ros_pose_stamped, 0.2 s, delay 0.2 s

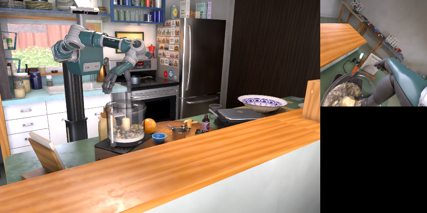R 668 -261 368, -2 -11 -99, -14 -98 11, 96, tips 16 -8 122, 21 106 124, 4 106 125, -12 107 122, -28 103 103. Base. Camera 1498 -1020 612, -59 76 -27, 79 62 1
pose: {position: {x: 0.6678, y: -0.2613, z: 0.3680}, orientation: {x: 0.996, y: -0.069, z: -0.006, w: 0.054}}
gripper: {position: 0.0960}
thumb: {thumb_x: 0.0156, thumb_y: -0.0085, thumb_z: 0.1224}
index: {index_x: 0.0212, index_y: 0.1062, index_z: 0.1240}
middle: {middle_x: 0.0039, middle_y: 0.1064, middle_z: 0.1254}
ring: {ring_x: -0.0125, ring_y: 0.1070, ring_z: 0.1218}
little: {little_x: -0.0277, little_y: 0.1031, little_z: 0.1029}
base: {forward: 0.0000, left: 0.0000, turn_left: 0.000}

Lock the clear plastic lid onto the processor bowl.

pose: {position: {x: 0.6680, y: -0.2626, z: 0.3686}, orientation: {x: 0.996, y: -0.071, z: -0.007, w: 0.053}}
thumb: {thumb_x: 0.0170, thumb_y: -0.0080, thumb_z: 0.1229}
index: {index_x: 0.0207, index_y: 0.1063, index_z: 0.1244}
middle: {middle_x: 0.0033, middle_y: 0.1061, middle_z: 0.1253}
ring: {ring_x: -0.0124, ring_y: 0.1069, ring_z: 0.1218}
little: {little_x: -0.0280, little_y: 0.1042, little_z: 0.1022}
